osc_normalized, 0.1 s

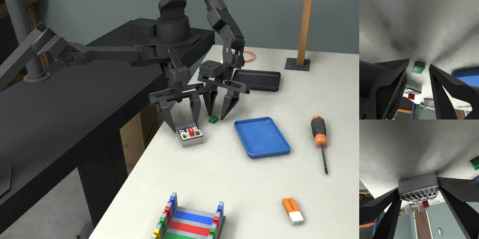R 377 -36 16, 47 -46 -75, 70 71 1, 54. L 429 51 15, -6 -47 -88, 99 -15 1, 36. Camera 793 -754 581, -43 72 -55, 88 48 -6

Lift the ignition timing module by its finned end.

[0.000, 0.000, 0.000, 0.000, 0.000, 0.000, -0.50, 0.002, -0.002, 0.000, 0.000, 0.000, 0.000, 0.09]
